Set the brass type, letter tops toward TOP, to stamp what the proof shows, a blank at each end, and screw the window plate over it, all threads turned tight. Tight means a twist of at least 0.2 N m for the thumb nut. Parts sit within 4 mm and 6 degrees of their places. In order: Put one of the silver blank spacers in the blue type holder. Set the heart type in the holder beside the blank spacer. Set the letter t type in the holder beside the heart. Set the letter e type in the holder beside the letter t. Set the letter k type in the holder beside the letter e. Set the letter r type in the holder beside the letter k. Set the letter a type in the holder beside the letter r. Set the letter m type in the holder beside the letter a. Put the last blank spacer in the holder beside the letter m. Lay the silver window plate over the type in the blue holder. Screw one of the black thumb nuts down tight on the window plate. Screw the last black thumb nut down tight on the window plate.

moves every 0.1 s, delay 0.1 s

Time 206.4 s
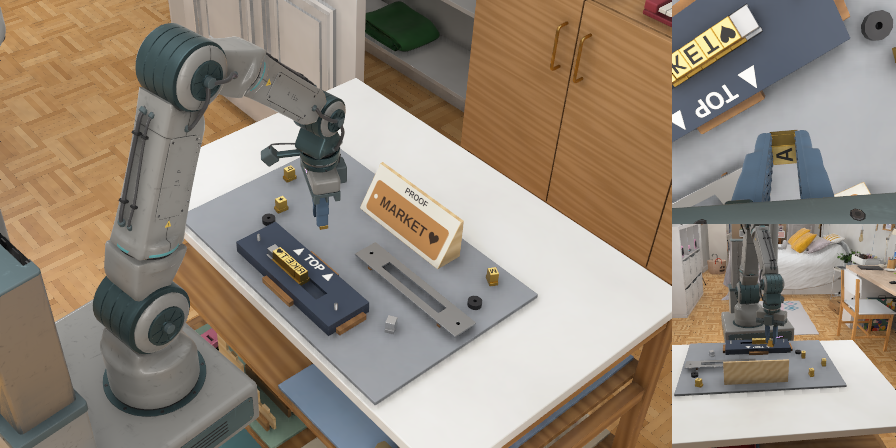C541 R494785577501600500466500594017e449672525

R496499470500447500500
R496500471499447500500
R497500471499446500500
R496500471500446500500
R496500471500446500500
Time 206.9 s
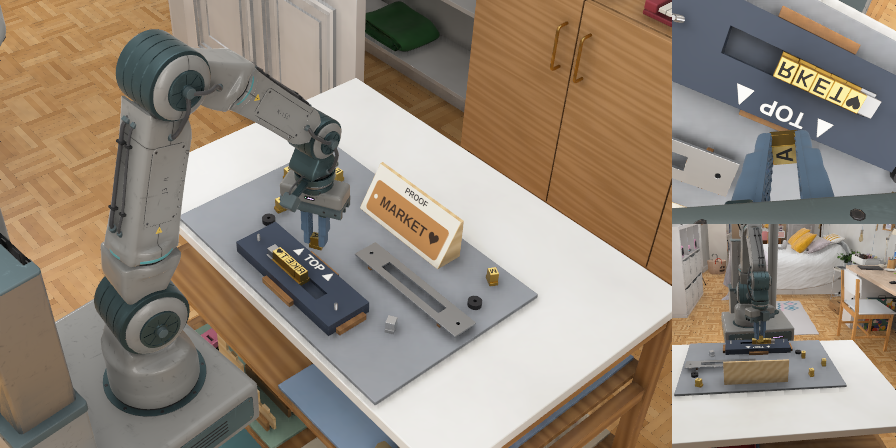C541 R492785561501600500404501527017e445669515

R496499471500447500500
R497499473499450500500
R497500476499456500500
R498502484500469499500
R499504491500482500500
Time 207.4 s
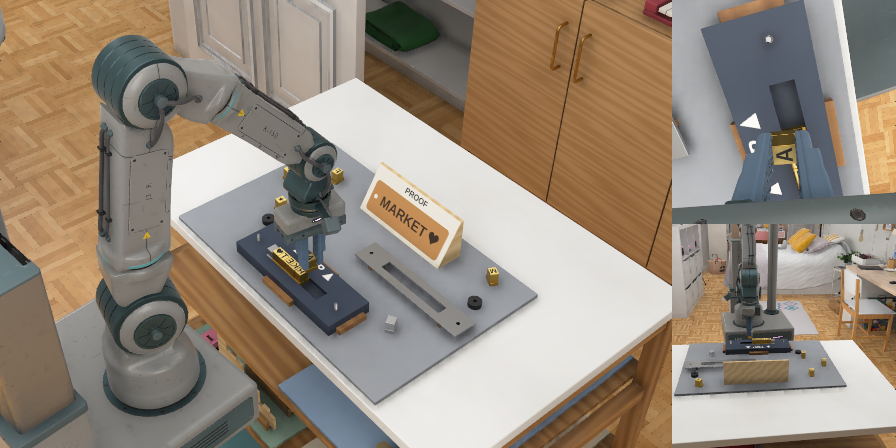C541 R490785548501600500416501445017e438667509

R499509496
R500513498500498500500
R500510500
R500504500
hold
